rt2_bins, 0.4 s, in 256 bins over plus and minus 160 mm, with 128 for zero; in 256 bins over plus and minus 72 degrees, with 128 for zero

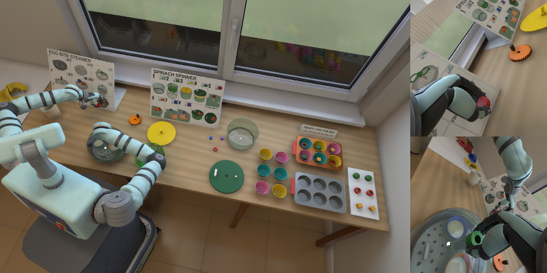R 382 162 131, 0 -1 -100, 50 86 -1, 25, tips 13 19 104, 17 57 105, 3 57 105. L 562 339 97, 0 0 -100, -96 26 0, 18, tips 14 -23 104, 18 -54 105, 4 -53 105. Base. Camera -41 -602 1354, 47 20 -86, 44 -90 3

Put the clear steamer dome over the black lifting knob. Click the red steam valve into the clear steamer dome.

0 127 127 127 128 128 128 223 127 127 129 128 128 128 129 128 128 128 128 128 128 128 128 245 128 128 128 128 128 128 128 128 128 128 128 128
